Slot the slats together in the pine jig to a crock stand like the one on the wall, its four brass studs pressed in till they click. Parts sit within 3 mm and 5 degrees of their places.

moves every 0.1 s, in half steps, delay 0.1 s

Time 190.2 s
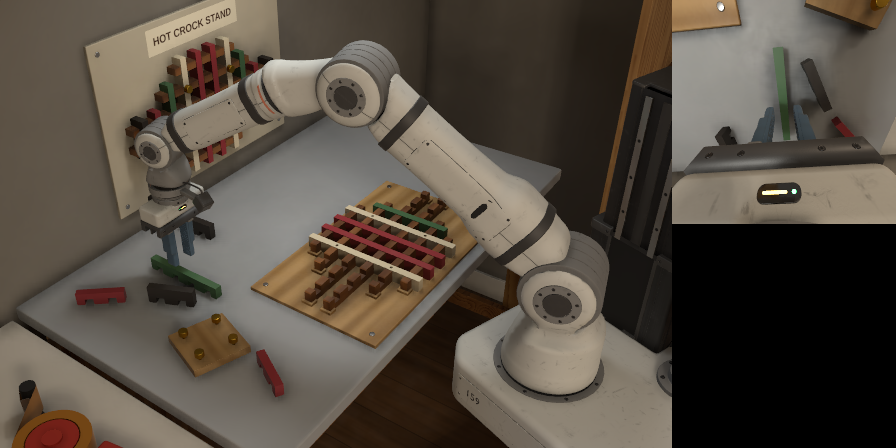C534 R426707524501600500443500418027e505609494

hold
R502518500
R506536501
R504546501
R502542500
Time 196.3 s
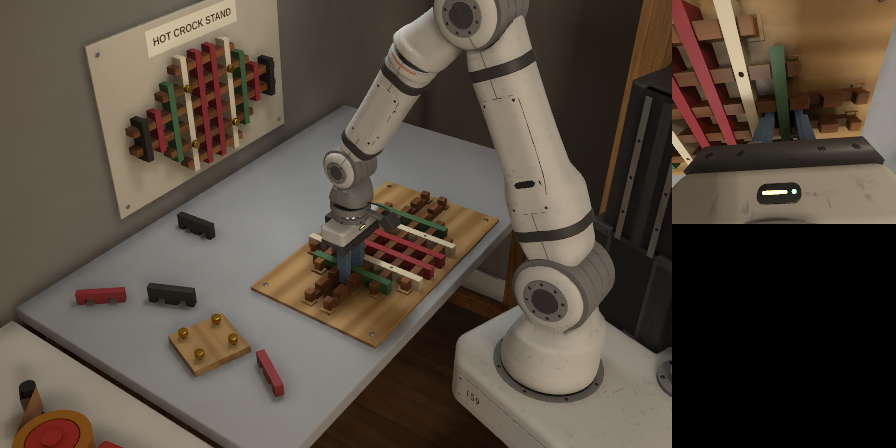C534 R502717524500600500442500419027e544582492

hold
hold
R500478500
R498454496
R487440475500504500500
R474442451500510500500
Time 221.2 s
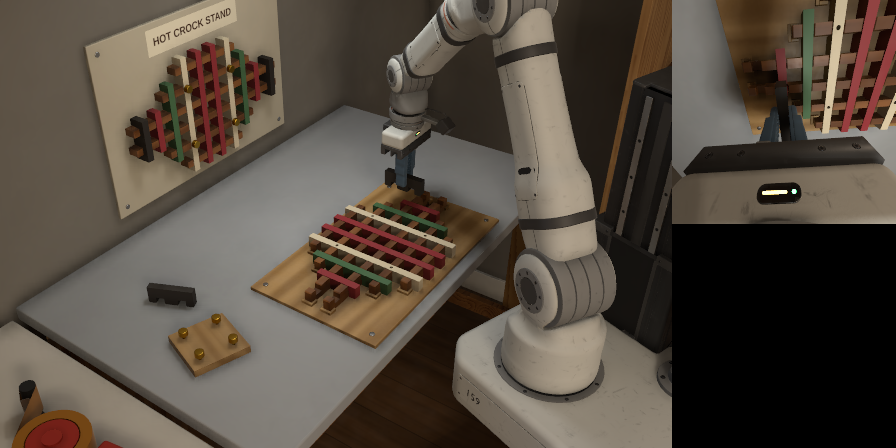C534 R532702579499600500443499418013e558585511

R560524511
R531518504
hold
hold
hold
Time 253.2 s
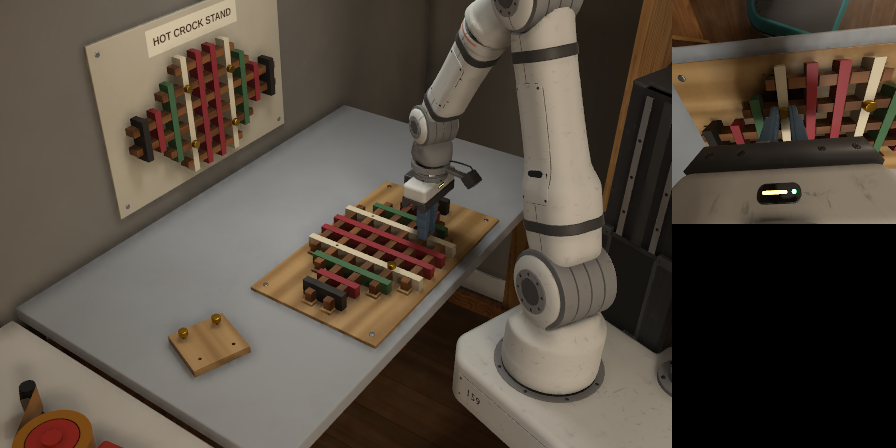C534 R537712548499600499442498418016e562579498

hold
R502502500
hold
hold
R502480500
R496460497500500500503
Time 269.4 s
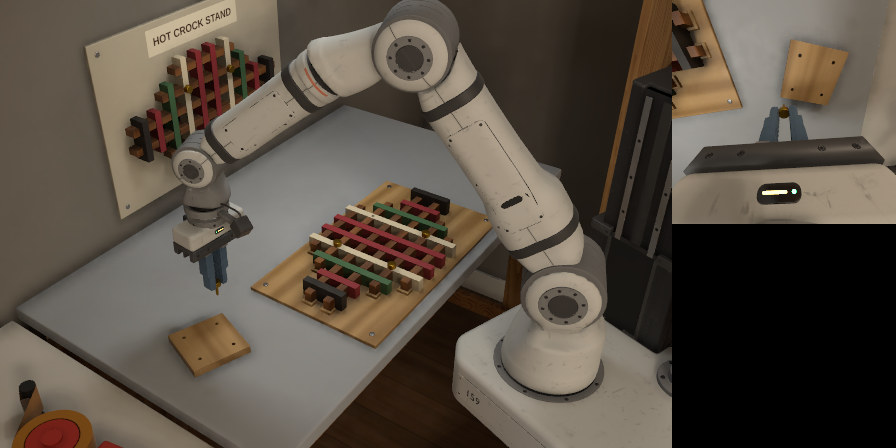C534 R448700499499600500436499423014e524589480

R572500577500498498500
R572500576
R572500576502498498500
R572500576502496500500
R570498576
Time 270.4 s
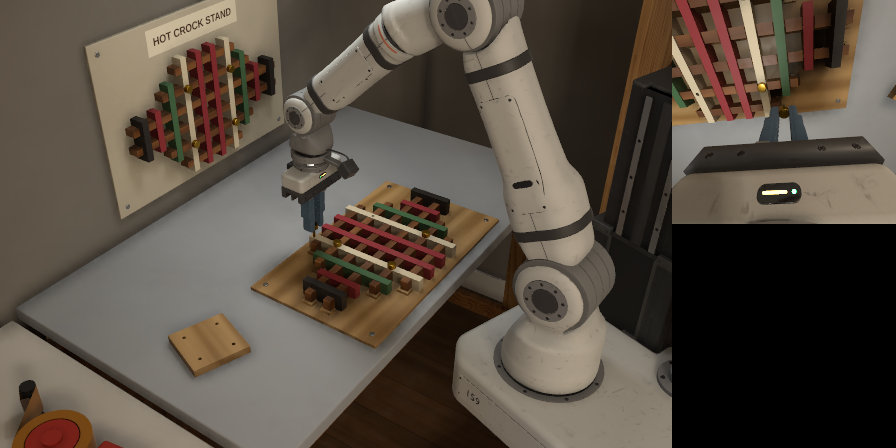C534 R487700540500600500440500420014e544583494

R570500576
R572502576502498498500
R570506574502498498500
R556514561
R542518545500498500500
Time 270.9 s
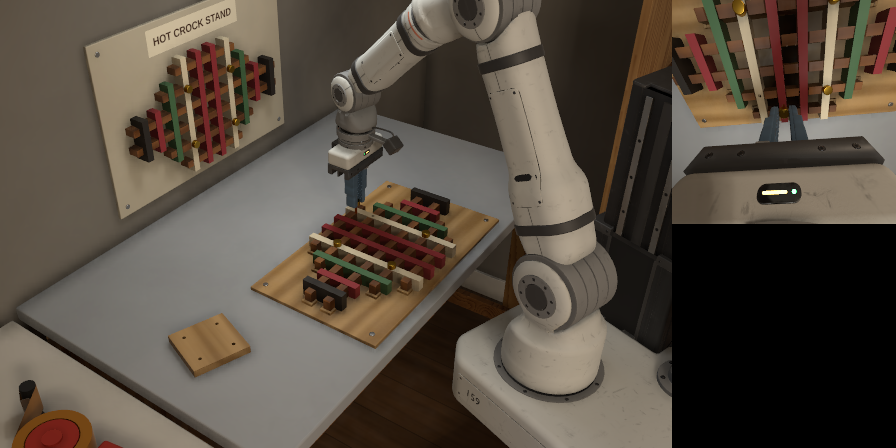C534 R506700560500600500441500419014e550583502

R521512524
R507504507
hold
hold
hold
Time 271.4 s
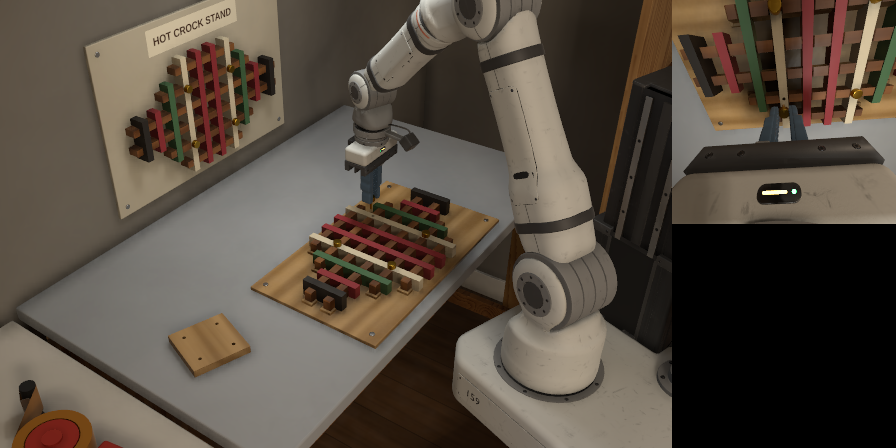C534 R512703566500600500442500419014e551585506

hold
R504508498498500500500
R507514495496500501500
R505516495
R502512498
R500510500
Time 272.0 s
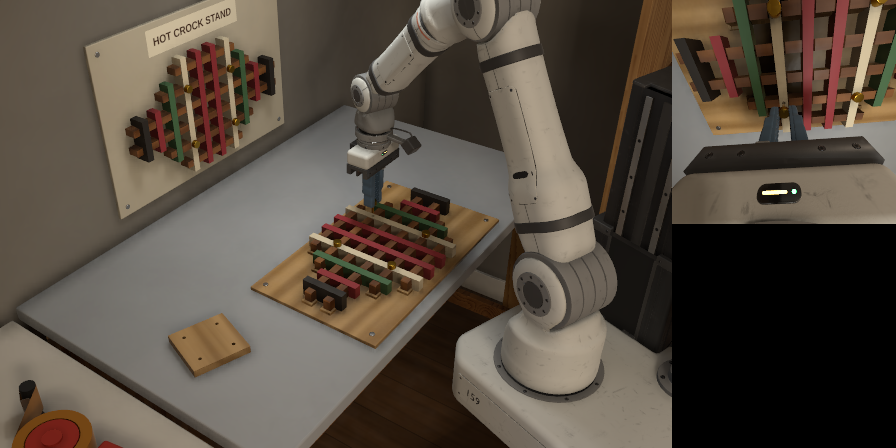C534 R513705566499600498442498419014e551585507

R500508500
R500508500
R500506500
hold
hold
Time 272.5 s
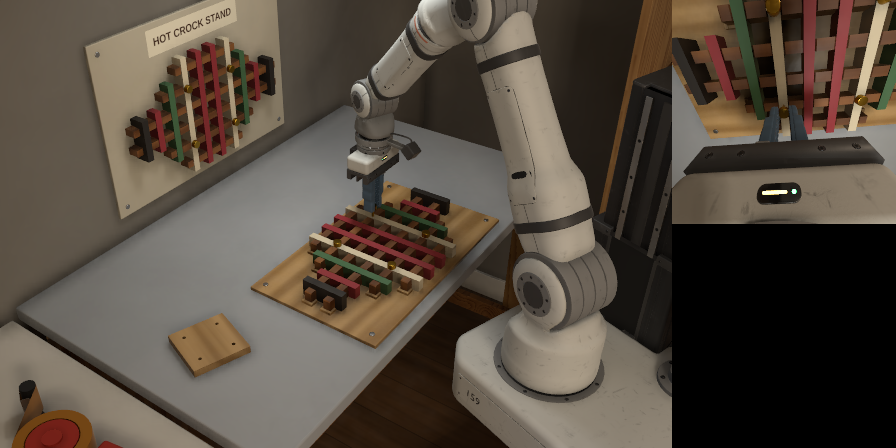C534 R513708566500600498442498419014e551586509

hold
R500508500
R500516500
R500520500
R500522500
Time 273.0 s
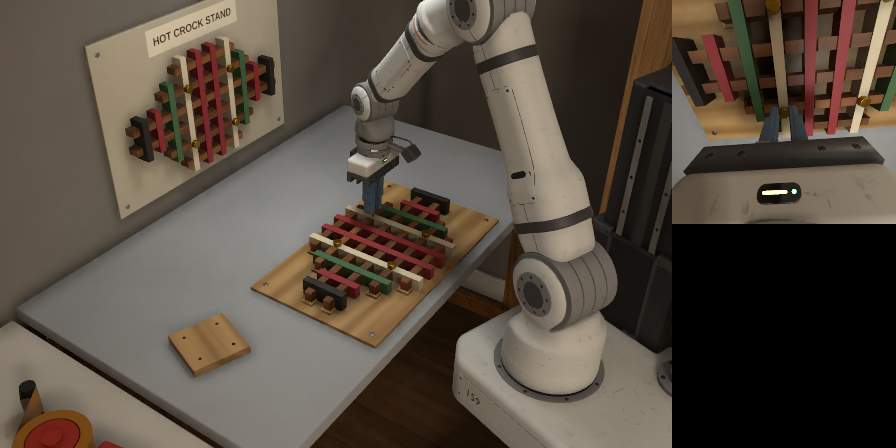C534 R513709566499600498442498419014e550587509

R500518500
R500520500
R500520500
R500514500
hold
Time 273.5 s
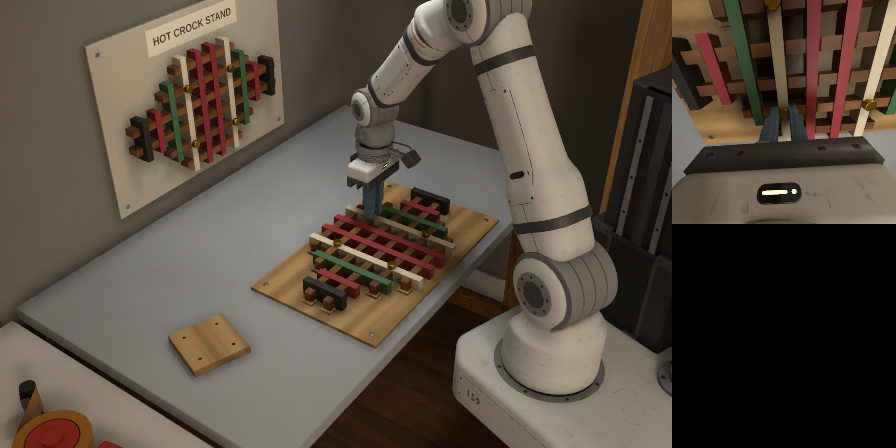C534 R513712566499600498442498419014e549588511

hold
R500508500
R500502500
R500498500
R500494500
hold
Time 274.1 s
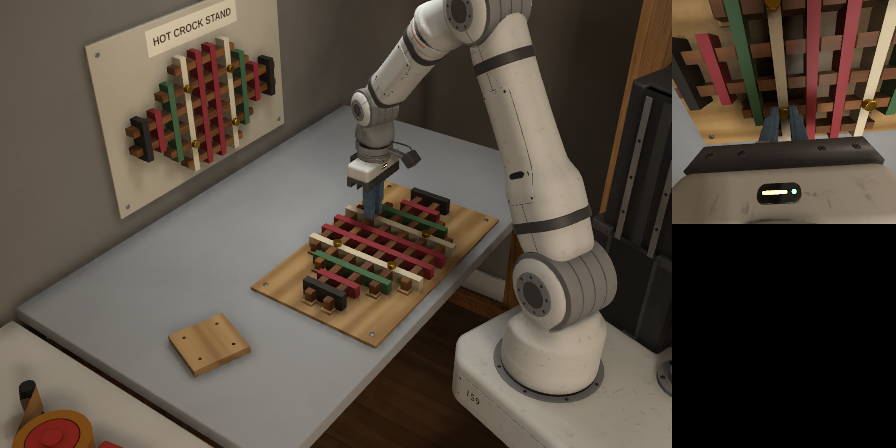C534 R513712566500600498442498419014e549588511

hold
hold
R498502500
R498506500
hold
hold
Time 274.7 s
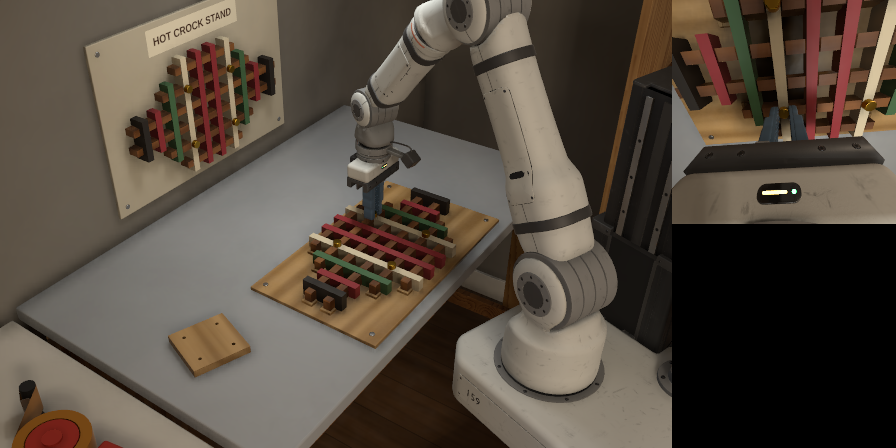C534 R513712566500600498442498419014e549588511

R500504500500500500513
hold
hold
hold
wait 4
R500478500500500500533
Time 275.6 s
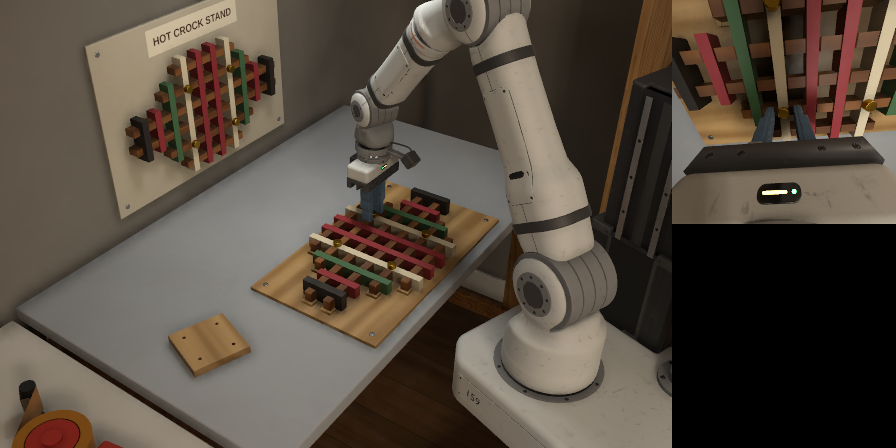C534 R513712566500600498442498419027e549588511

R500450502
R502420500
R502402500
R504392498
R507392491
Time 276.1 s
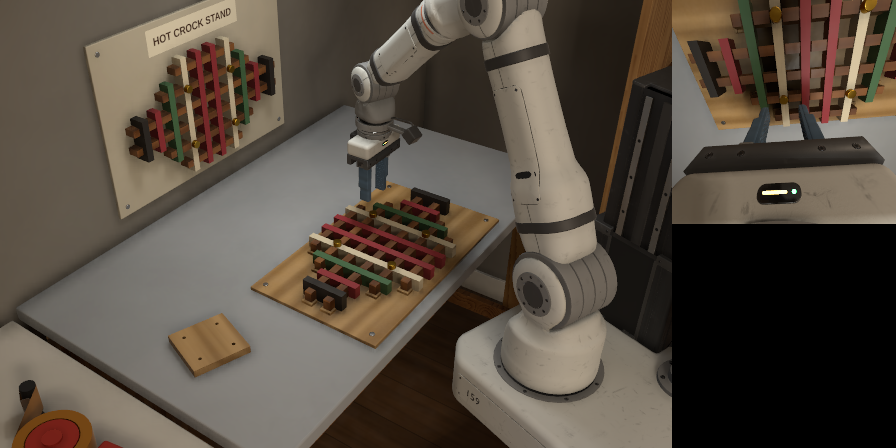C534 R513697566500600498442498419046e554583503

R519406471
R528424454
R533458443
R532486448
R520500467
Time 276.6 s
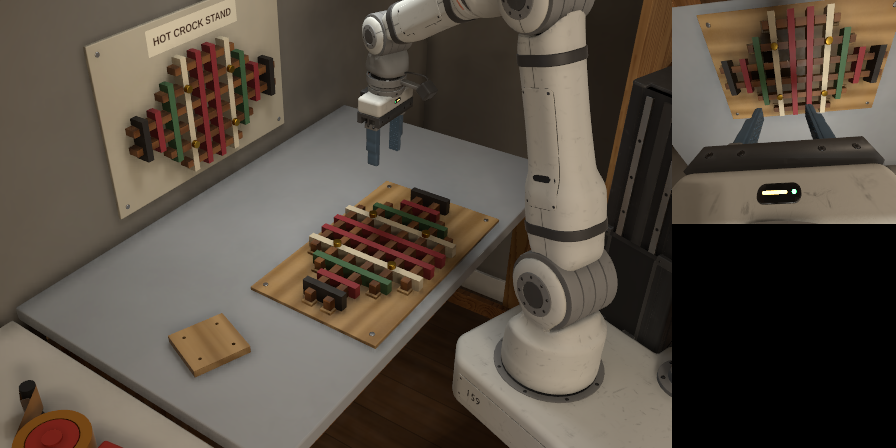C534 R518675557499600498442498419060e564576487

hold
hold
hold
hold
hold
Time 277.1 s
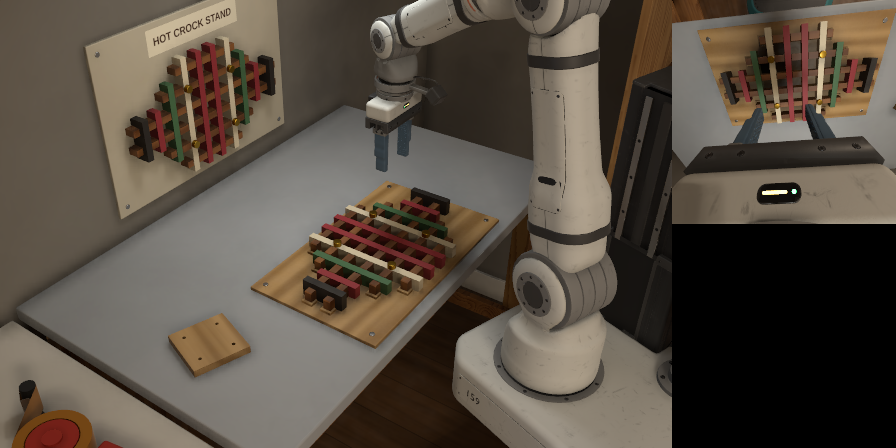C534 R521675553500600498442498419060e566575484

hold
hold
hold
hold
hold
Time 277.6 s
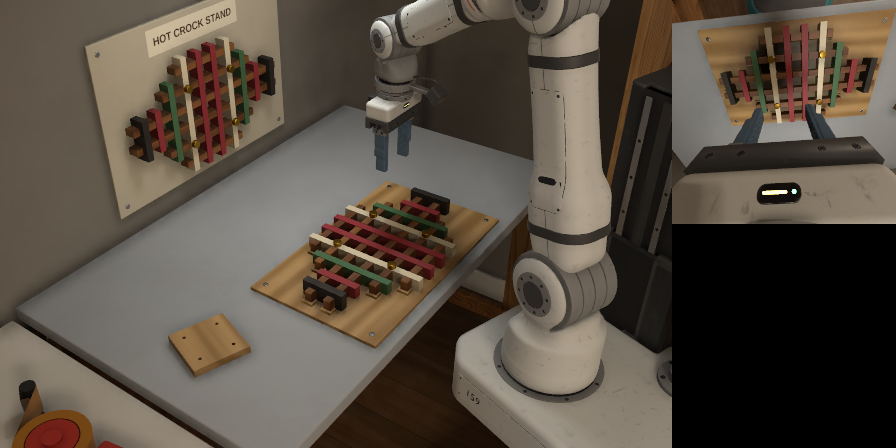C534 R521675553500600498442498419060e566575484

hold
hold
hold
hold
hold
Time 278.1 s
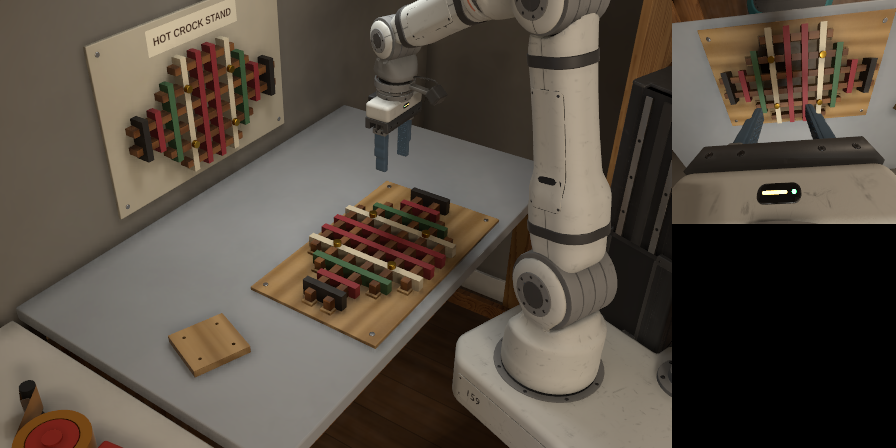C534 R521675553500600498442498419060e566575484

done
